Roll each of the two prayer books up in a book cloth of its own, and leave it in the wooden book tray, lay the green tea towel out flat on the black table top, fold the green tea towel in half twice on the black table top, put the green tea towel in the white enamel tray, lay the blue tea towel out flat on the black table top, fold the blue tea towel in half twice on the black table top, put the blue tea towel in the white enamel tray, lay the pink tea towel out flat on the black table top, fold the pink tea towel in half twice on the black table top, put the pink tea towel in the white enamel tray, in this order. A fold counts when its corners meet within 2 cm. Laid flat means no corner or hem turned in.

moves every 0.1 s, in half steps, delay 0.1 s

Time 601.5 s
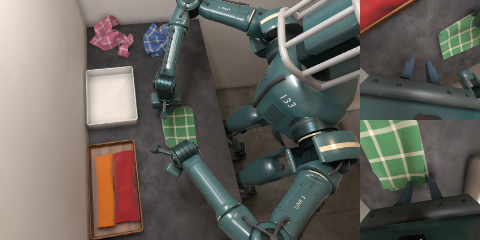C565 R501760377503600501401503485038e520679444 L513735314498599513552490585029e555657248

R498510500
R500508500
R500506500
hold
R500500500500500498497
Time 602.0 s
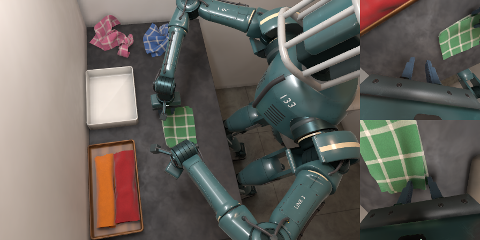C565 R501762377503600500401503486038e520680444 L513735314498599513552490585029e555657248

hold
R500500500500500500490
hold
R500500500500500500510
hold
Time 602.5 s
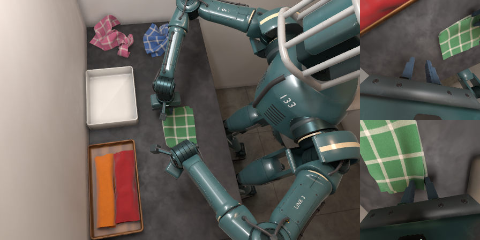C565 R501762377504600500401504486029e520680444 L513735314498599513552490585029e555657248

hold
hold
hold
R500502500
R500506500
R500506500
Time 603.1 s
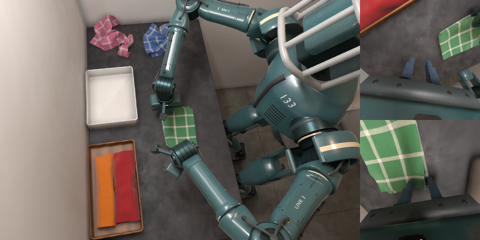C565 R501763377504600500401504486037e520681443 L513735314498599513552490585029e555657248

R500506500
R500506500
R500508500
hold
hold
R500506500
hold
R500504500500500500500
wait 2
R500506500500500500500
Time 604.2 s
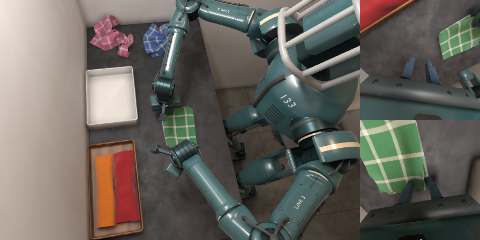C565 R501763377504600501401504486037e520681443 L513735314498599513552490585029e555657248

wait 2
R500504500500500500496
R498504500
R496506501500500500494
R496506501
R496506501
